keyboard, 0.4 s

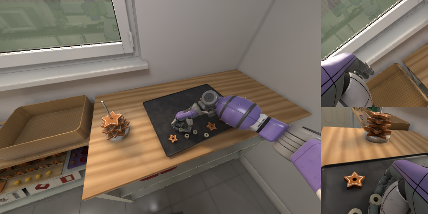R 105 502 295, -11 91 -39, -97 0 26, 10, tips 17 28 106, 18 62 108, 6 43 74, -10 40 66. L -491 163 239, 1 100 0, 29 0 -96, 96, tips 15 12 123, 21 -106 124, 4 -106 125, -13 -107 122. Base. Camera 508, 0 73 68, 100 0 0

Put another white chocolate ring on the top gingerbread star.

R> a48 r60 w3 e5 x5 thumb 0 1 1 index 0 -1 0 middle 0 0 -4 ring 0 0 -4
